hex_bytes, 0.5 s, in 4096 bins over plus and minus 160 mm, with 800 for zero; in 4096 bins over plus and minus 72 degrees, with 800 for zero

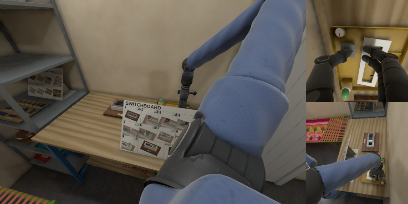R 233 596 745, 0 100 1, -27 1 -96, 30, tips 0 -27 177, 15 25 178, -15 25 178. Head -58 36. Camera 648, 0 59 81, 100 0 0

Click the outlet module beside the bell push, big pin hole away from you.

80774D794800800800CCF8007FA800800800800800800800800800
